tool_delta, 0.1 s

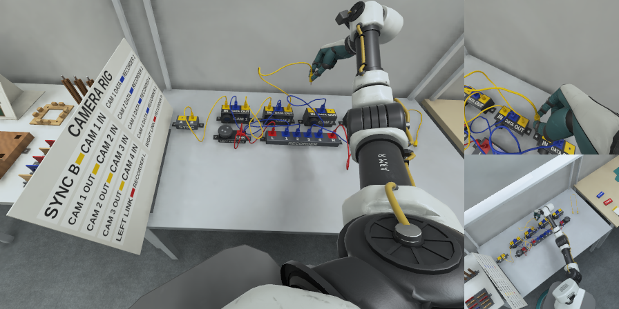R 297 397 658, -39 91 -16, -8 14 99, 1, tips 15 35 124, 16 57 126, 6 45 63, -10 43 56, -22 42 51. Base. Head -29 50. Camera 1402, 2 80 60, 100 -3 0

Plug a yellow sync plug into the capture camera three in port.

R498500500500500500499t500509498i501491497m500500500r500499499l501499500 B496467500
